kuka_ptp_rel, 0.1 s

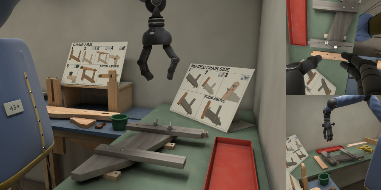R joints 139 4 -105 101 -69 44 20, 602 184 1062, 3 -1 -100, -98 19 -3, 57, tips 0 -47 177, 15 33 178, -15 33 178. Torso joints 457. Base. Camera 676 -729 1175, -14 97 -21, 99 14 -1

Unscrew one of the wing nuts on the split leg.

PTP_REL {A1 0.05, A2 -0.02, A3 -0.05, A4 -0.07, A5 0.01, A6 0.06, A7 -0.06}
GRIP(40.2)
SET_thumb({thumb_x 0.0, thumb_y 3.5, thumb_z 0.0})
SET_index({index_x 0.0, index_y 3.3, index_z 0.0})
SET_middle({middle_x 0.0, middle_y 3.3, middle_z 0.0})
